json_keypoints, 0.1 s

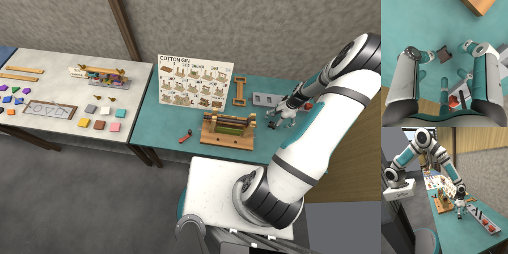R 532 -227 879, -1 0 -100, 93 -36 -1, 60, tips 0 -37 146, 51 -17 147, 23 31 147, -23 31 146, -51 -16 147. Base. Camera 4 195 1723, 43 7 -90, 16 -99 0
{"arm": {"points": [532.7, -226.7, 999.4, 494.3, -212.2, 879.7, 569.3, -240.9, 879.1], "thumb": [0.0, -37.0, 146.4], "index": [51.0, -16.5, 146.7], "middle": [22.7, 31.5, 146.8], "ring": [-22.7, 31.3, 146.4], "little": [-50.6, -16.4, 146.7]}, "base": [0.0, 0.0, 0.000]}

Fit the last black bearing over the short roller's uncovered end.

{"arm": {"points": [529.5, -226.3, 979.6, 492.1, -211.6, 859.6, 567.1, -240.3, 859.6], "thumb": [0.0, -36.8, 146.3], "index": [50.9, -16.1, 146.7], "middle": [23.1, 30.9, 146.8], "ring": [-22.9, 31.4, 146.2], "little": [-50.1, -16.5, 147.0]}}
